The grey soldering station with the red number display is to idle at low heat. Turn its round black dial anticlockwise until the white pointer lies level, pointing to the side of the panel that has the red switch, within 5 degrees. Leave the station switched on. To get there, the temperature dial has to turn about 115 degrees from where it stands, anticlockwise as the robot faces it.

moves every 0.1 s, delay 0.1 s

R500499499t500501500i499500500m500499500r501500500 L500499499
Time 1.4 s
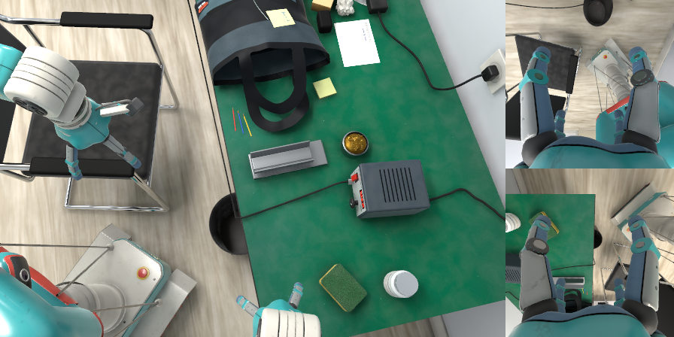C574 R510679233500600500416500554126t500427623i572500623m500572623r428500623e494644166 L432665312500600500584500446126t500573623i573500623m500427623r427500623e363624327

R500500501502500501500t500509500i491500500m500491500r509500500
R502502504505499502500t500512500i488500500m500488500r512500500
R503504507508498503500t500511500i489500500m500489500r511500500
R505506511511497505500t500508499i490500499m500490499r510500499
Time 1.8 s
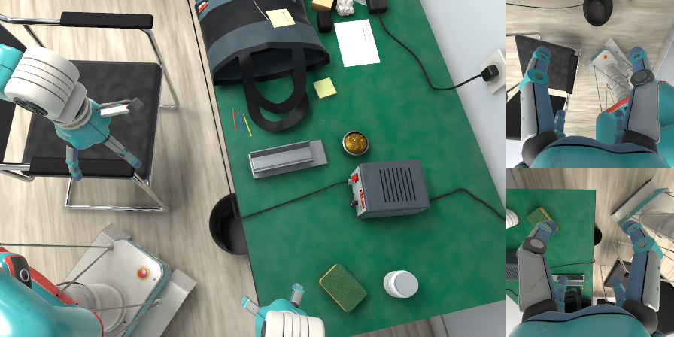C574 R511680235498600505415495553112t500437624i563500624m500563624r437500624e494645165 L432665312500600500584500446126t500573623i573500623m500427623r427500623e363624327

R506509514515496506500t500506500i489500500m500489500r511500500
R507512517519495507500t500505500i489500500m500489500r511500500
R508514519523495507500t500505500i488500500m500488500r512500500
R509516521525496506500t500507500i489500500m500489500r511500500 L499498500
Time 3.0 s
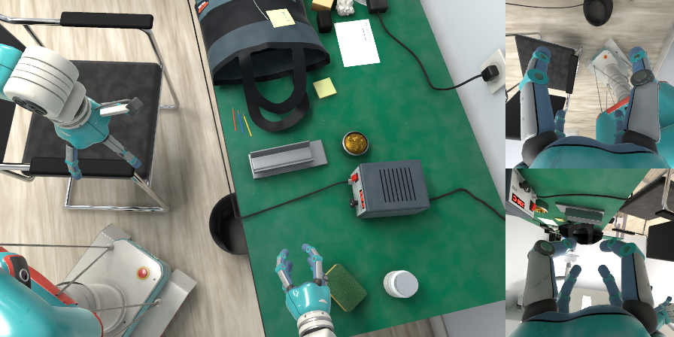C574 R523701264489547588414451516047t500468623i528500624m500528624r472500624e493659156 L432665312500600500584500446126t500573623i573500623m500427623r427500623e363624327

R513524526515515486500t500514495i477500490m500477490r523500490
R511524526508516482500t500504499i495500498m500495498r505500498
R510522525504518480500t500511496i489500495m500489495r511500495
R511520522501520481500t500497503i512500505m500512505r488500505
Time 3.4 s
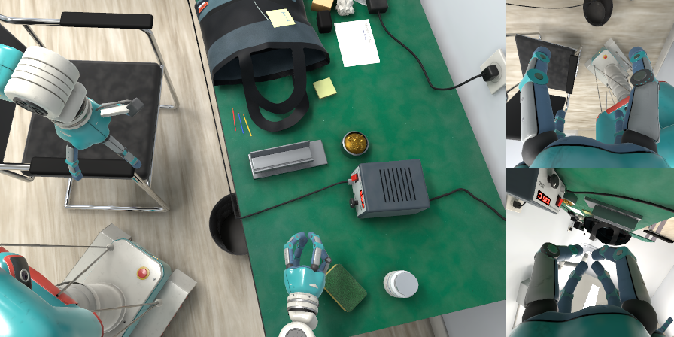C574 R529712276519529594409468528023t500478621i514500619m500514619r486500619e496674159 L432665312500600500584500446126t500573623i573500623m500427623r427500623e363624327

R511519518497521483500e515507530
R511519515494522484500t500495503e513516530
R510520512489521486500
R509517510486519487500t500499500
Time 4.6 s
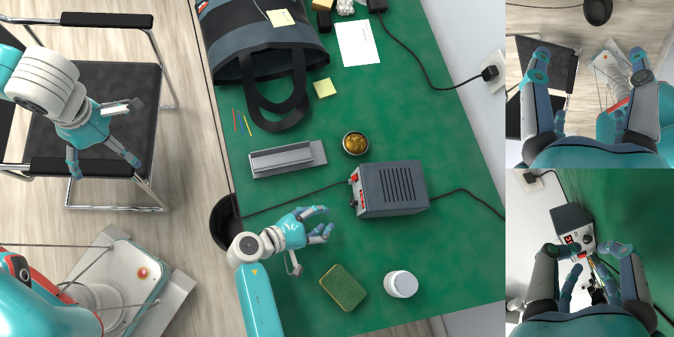C574 R541731289585536538449548571037t500475623i525500623m500525623r475500623e506693198 L432665312500600500584500446126t500573623i573500623m500427623r427500623e363624327

R500501500495503498500
hold
hold
R500498499500500500500
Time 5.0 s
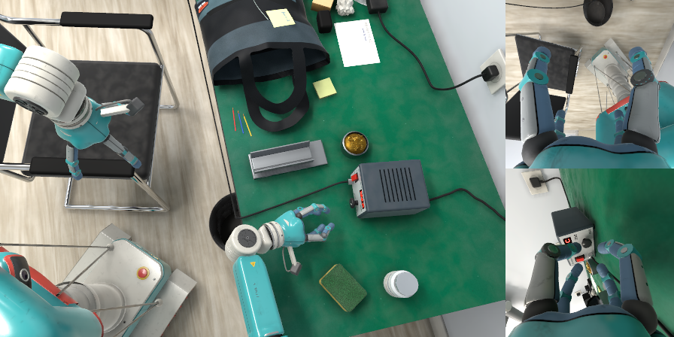C574 R541732289588535532453554570037t500475623i525500623m500525623r475500623e506694202 L432665312500600500584500446126t500573623i573500623m500427623r427500623e363624327

hold
R501498501
R507499505
R513500510
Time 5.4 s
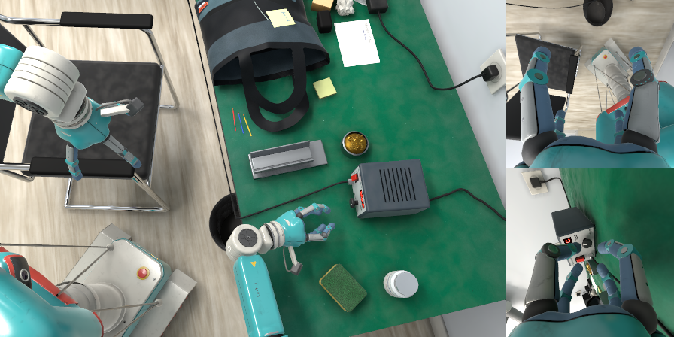C574 R542732290588536532453554570037t500475623i525500623m500525623r475500623e506694202 L432665312500600500584500446126t500573623i573500623m500427623r427500623e363624327

R518502513
R521503514
R521504513
R520504512
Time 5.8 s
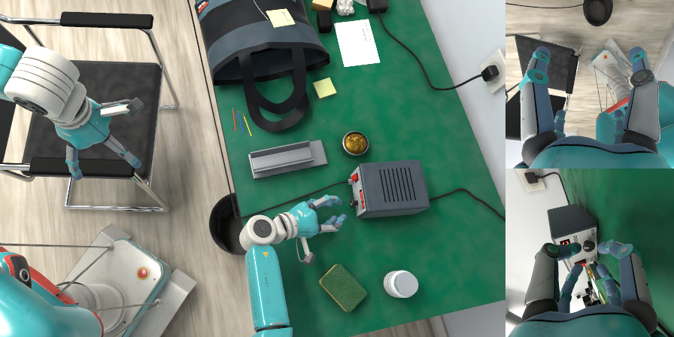C574 R550733295588535532453554570037t500475623i525500623m500525623r475500623e505695207 L432665312500600500584500446126t500573623i573500623m500427623r427500623e363624327

R516505509
R513504506
R510503504
R507502502
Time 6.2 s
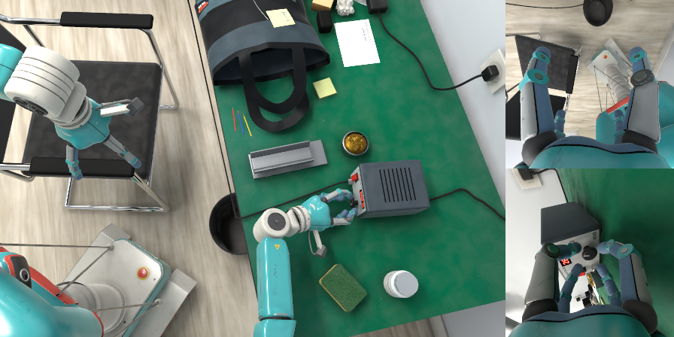C574 R557736299588535532453554570037t500475623i525500623m500525623r475500623e505697211 L432665312500600500584500446126t500573623i573500623m500427623r427500623e363624327

hold
R500499500
hold
hold
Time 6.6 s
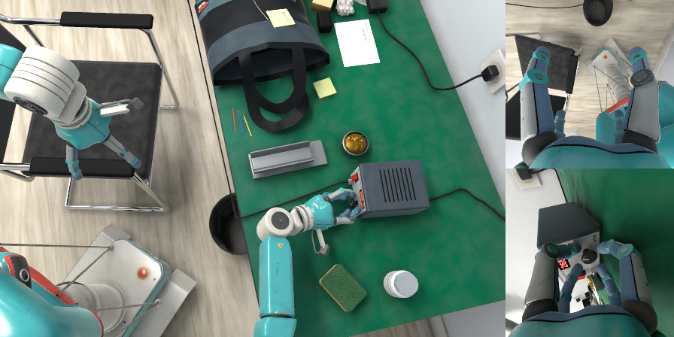C574 R558737300588535532453554570037t500475623i525500623m500525623r475500623e504697212 L432665312500600500584500446126t500573623i573500623m500427623r427500623e363624327

hold
hold
R499497499
hold
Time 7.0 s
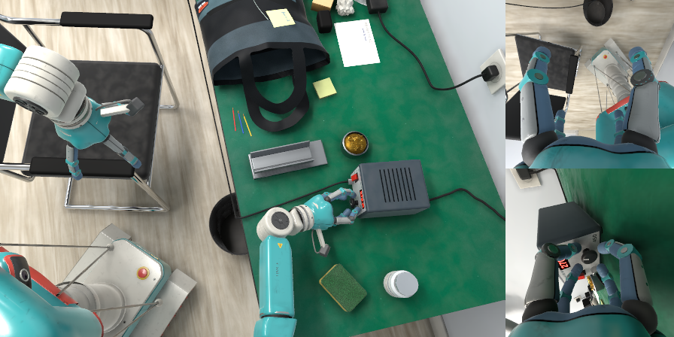C574 R558737300588535532453554570037t500475623i525500623m500525623r475500623e504697212 L432665312500600500584500446126t500573623i573500623m500427623r427500623e363624327

hold
Rt500501500i499500500m500499500r501500500
Rt500505500i495500500m500495500r505500500
R500498499
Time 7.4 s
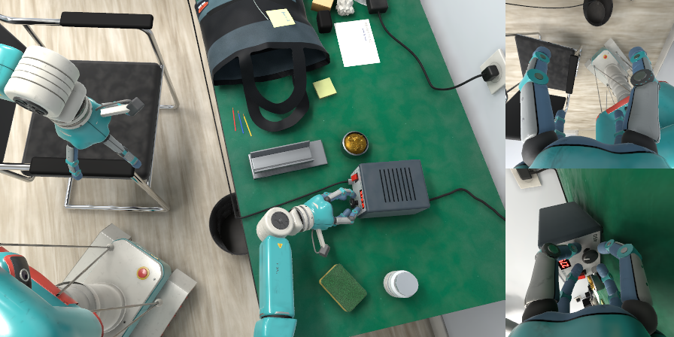C574 R558736300588535532453554570036t500475623i524500623m500524623r476500623e504697212 L432665312500600500584500446126t500573623i573500623m500427623r427500623e363624327

R501499500501501500500t500505500i494500500m500494500r506500500
R501499500t500502499i498500499m500498499r502500499
Rt500507497i490500496m500490496r510500496
R501498499t500503500i498500500m500498500r502500500
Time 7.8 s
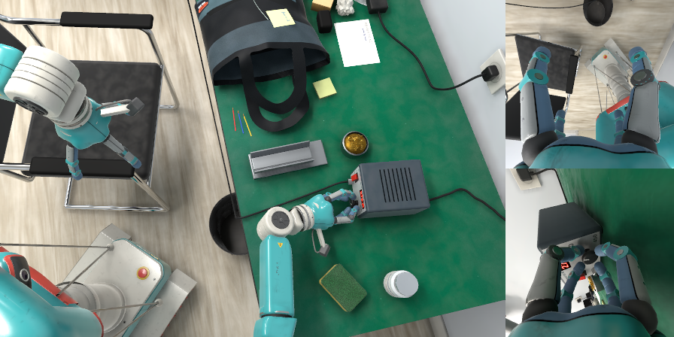C574 R559736300588535532453553571025t500481623i519500623m500519623r481500623e504698213 L432665312500600500584500446126t500573623i573500623m500427623r427500623e363624327

R501498500497499500500t500505498i491500497m500491497r509500497
R500498500493499499500t500507497i488500495m500490496r511500495
R500499500490499498500t500503498i493500497m500496498r506500497
R501499500487498498500
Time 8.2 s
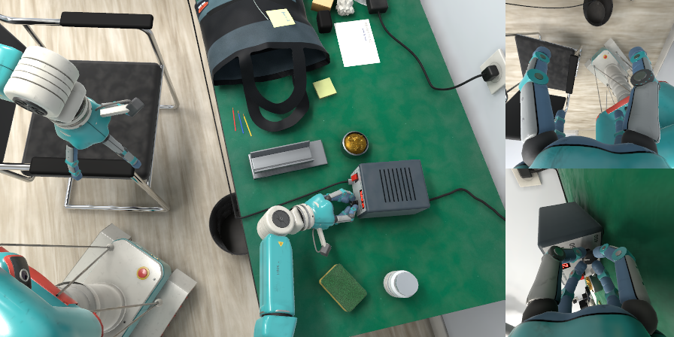C574 R559736300588537530453558566016t500484622i516500622m500514621r485500622e504697213 L432665312500600500584500446126t500573623i573500623m500427623r427500623e363624327

R501498500484497497500e502490508
R500498500482497497500
R500499500482497497500
R500499500482497497500
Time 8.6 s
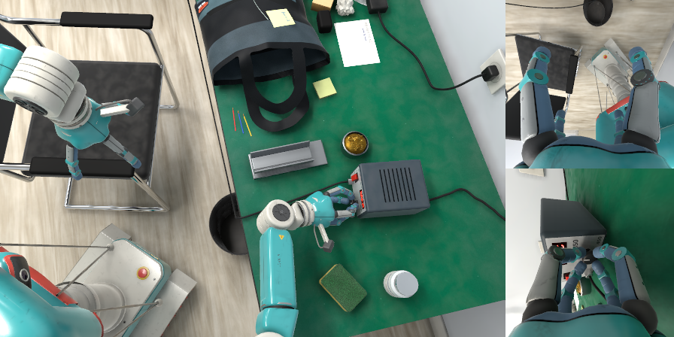C574 R559736300588540525453574548017t500484622i516500622m500514621r484500622e505693216 L432665312500600500584500446126t500573623i573500623m500427623r427500623e363624327

R500499500482497497500
R500499500482497498500
R500499500482497498500m500498499
R500499500482496498500t500504498i494499497m500497498r507499497
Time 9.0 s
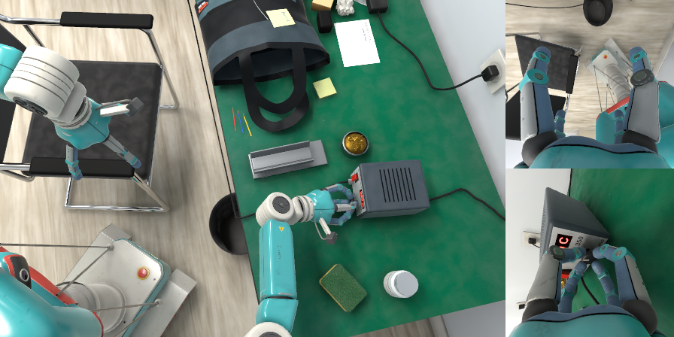C574 R559736300589542518454586524017t500483622i515500622m500513621r484500622e505691221 L432665312500600500584500446126t500573623i573500623m500427623r427500623e363624327

R500499500482496498500t500505498i493499497m500496498r508499496
R500499500482497498500i492499496m500495497r509499495
R500499500482497498500t500506497i491499496m500493497r511499495
R500499500482496498500t500507496i490499495m500492496r511499494
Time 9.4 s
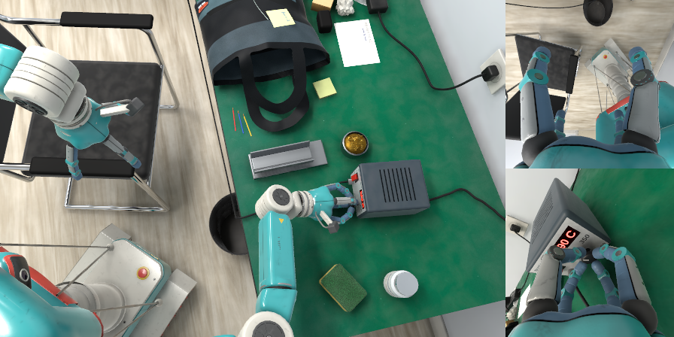C574 R559736300589543511457590498016t500483622i515500621m500513621r485500621e505689225 L432665312500600500584500446126t500573623i573500623m500427623r427500623e363624327

R500499500482496499500t500508496i489499495m500491496r512499494
R500499500482497499500t500509496i488499494m500490495r513499493
R500499500482497499500t500510495i486499493m500489494r514499492
R501499500482496499500t500509496i488499494m500493497r513499494
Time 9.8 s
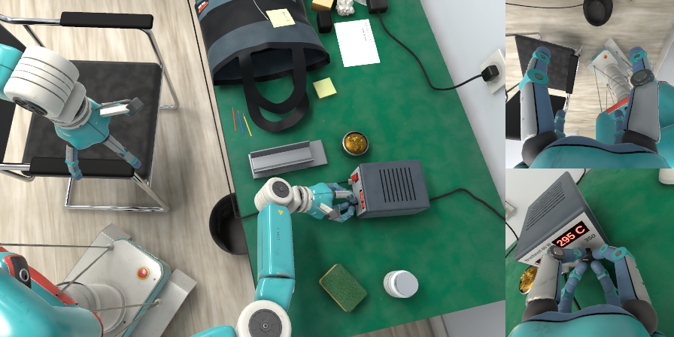C574 R559736300590544503459586471013t500484622i514500621m500510619r485500621e504687230 L432665312500600500584500446126t500573623i573500623m500427623r427500623e363624327

R501500500482496499500i488498494m500500501r513498494
R501500500482496499500t500510495i487498493m500503503r514498493
R501500499482497499500i487498493r514498492
R501500499482497500500i486497493r514497493
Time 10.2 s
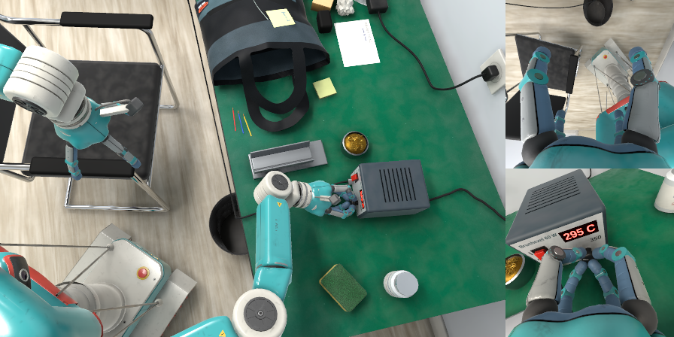C574 R559736301591542497463576446009t500484622i514500621m500506617r486500621e502686234 L432665312500600500584500446126t500573623i573500623m500427623r427500623e363624327

R501501499482497500500t500507496i489497494m500506503r511497494
R501501499482497500500t500503499i495497498m500510505r505497498
R502501498482497500500t500500501i496500498m500503501r503500498
R502502498482497500500m500500499
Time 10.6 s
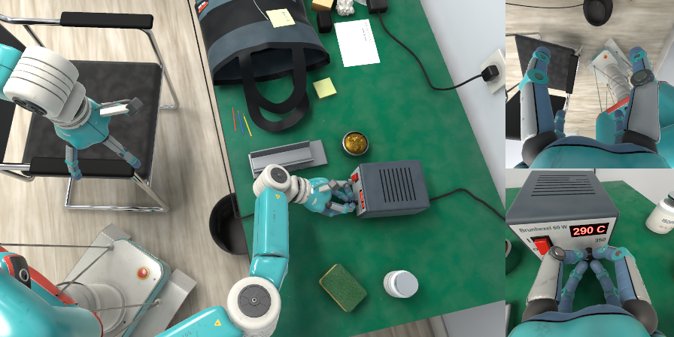C574 R558736301591540489466558426012t500486621i515500621m500512621r487500621e500686239 L432665312500600500584500446126t500573623i573500623m500427623r427500623e363624327

R502501498483497501500t500501500m500498499r503500499
R502501498485497501500r502500499
R502501498489498500500t500502499
R502501498492499500500
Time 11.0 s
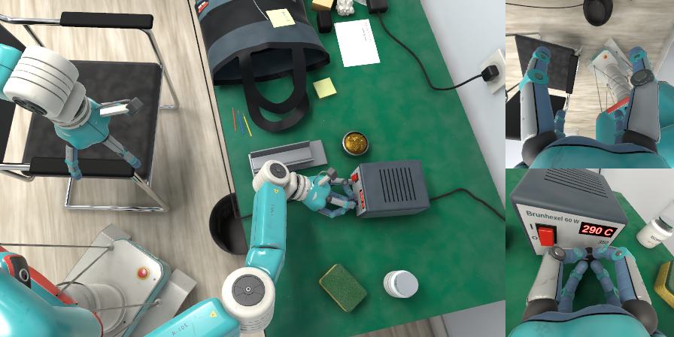C574 R558736301591537485470539413012t500485621i514500621m500511620r487500621e498686243 L432665312500600500584500446126t500573623i573500623m500427623r427500623e363624327

hold
hold
Rt500501499i498500499r501500500
R501501498t500501500i499500500
Rt500499500i501500500m500501500r499500500
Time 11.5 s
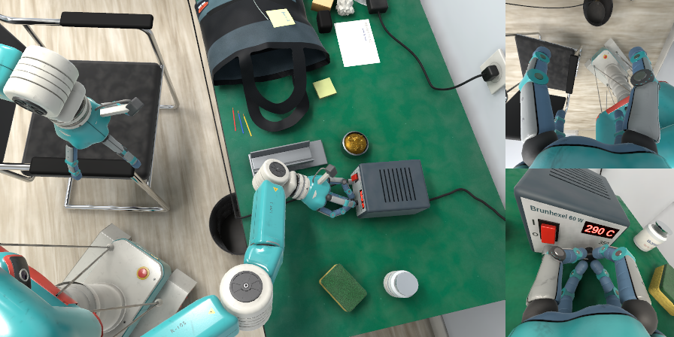C574 R558736301592536483470534411012t500485621i515500621m500511620r487500621e497686245 L432665312500600500584500446126t500573623i573500623m500427623r427500623e363624327

R499500498t500498500i502500500m500503500r497500500
R496498499t500496500i504500500m500504500r496500500
R491495500t500496500i505500500m500505500r495500500
R485490502t500492501i508500501m500510502r492500501
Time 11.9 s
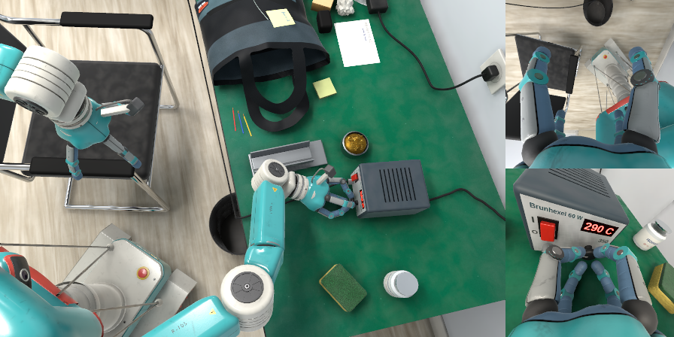C574 R557736301592537483470534411018t500482621i517500621m500513620r484500621e497686244 L432665312500600500584500446126t500573623i573500623m500427623r427500623e363624327

R480487503500500500500i507500502m500510503r492500502
R475485505t500495501i506500501m500509502r493500502
R471484505t500498501i504500501m500506502
R470483505t500499501r497500501e499489506
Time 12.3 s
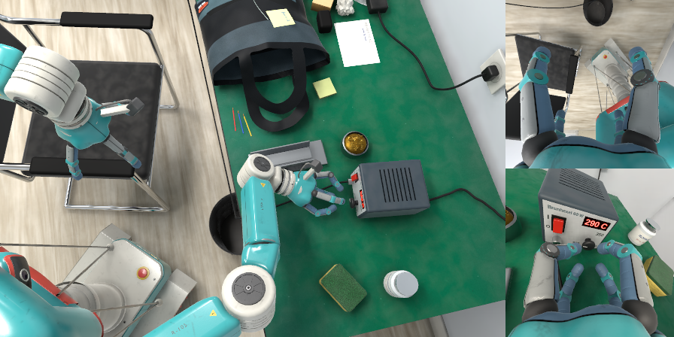C574 R548731303591537483470534411035t500475622i524500623m500523622r476500622e498683244 L432665312500600500584500446126t500573623i573500623m500427623r427500623e363624327

R472483505
R477487504
R483490503m500501500
R491494501
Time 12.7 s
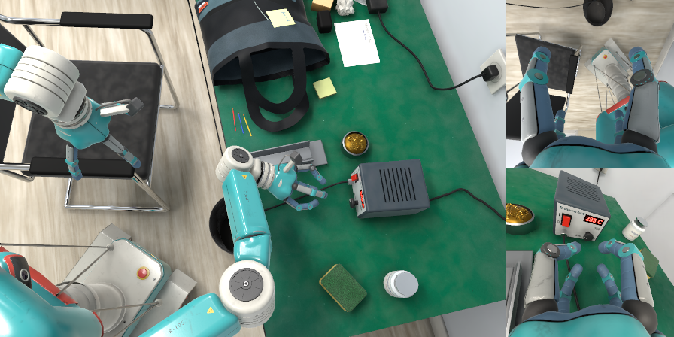C574 R537725305592537483470534411038t500474623i526500623m500525623r474500623e498679246 L432665312500600500584500446126t500573623i573500623m500427623r427500623e363624327

hold
hold
hold
R508502497501499500500
R517506494503498501500
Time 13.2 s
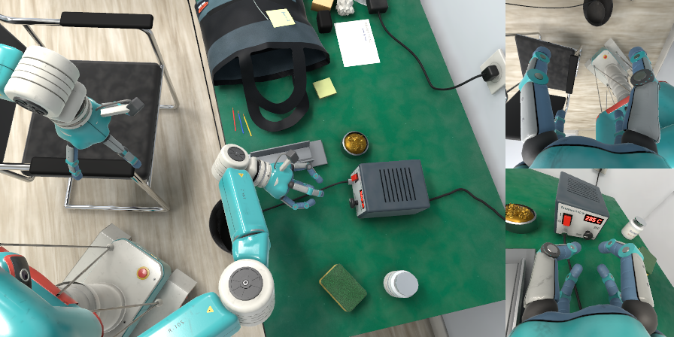C574 R536724305591537483470534411039t500474623i526500623m500526623r474500623e497679247 L432665312500600500584500446126t500573623i573500623m500427623r427500623e363624327

R525510492504497502500
R528512492504496502500
R528511493504495502500
R525511493504495502500
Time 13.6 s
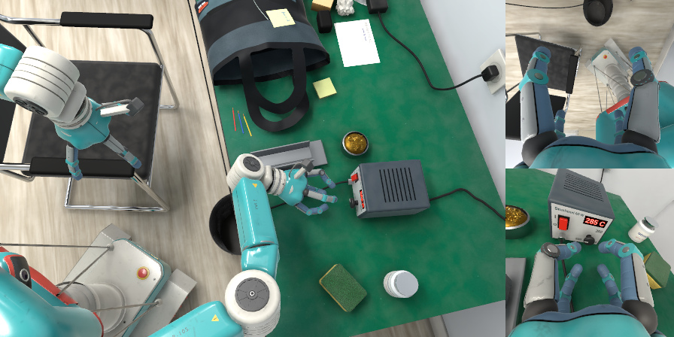C574 R545729303591539488473537411039t500474623i526500623m500526623r474500623e500680241 L432665312500600500584500446126t500573623i573500623m500427623r427500623e363624327

R522509495504496501500
R518508496
R513506498501499501500
R508504499
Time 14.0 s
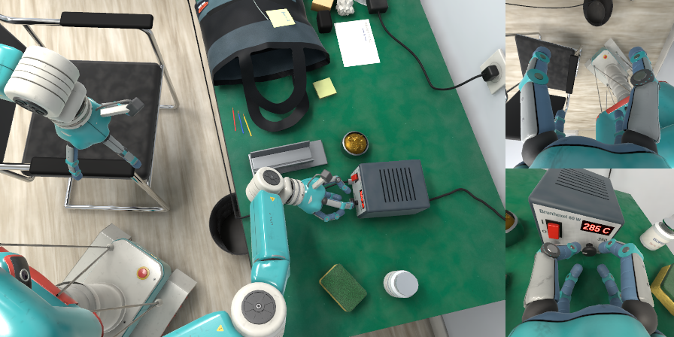C574 R555734301591541495477541412039t500474623i526500623m500526623r474500623e502681237 L432665312500600500584500446126t500573623i573500623m500427623r427500623e363624327

R504501499
hold
hold
hold
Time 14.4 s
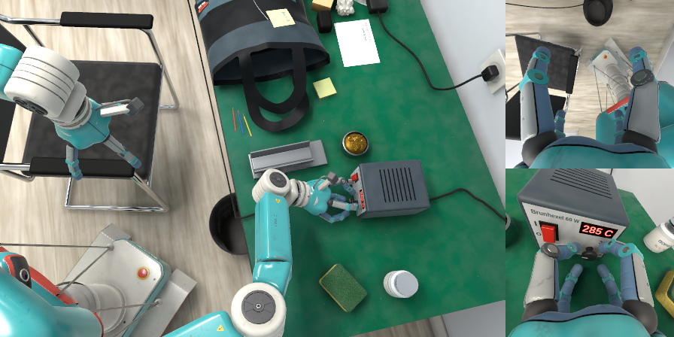C574 R558735301591542496477541412039t500474623i526500623m500526623r474500623e502682237 L432665312500600500584500446126t500573623i573500623m500427623r427500623e363624327

R501500499t500505500i496500500m500495500r505500500
R503501499500500499500
R503501499t500505500i495500500m500495500r505500500
R503501499t500505500i495500500m500495500r505500500
R502500499t500505500i495500500m500495500r505500500
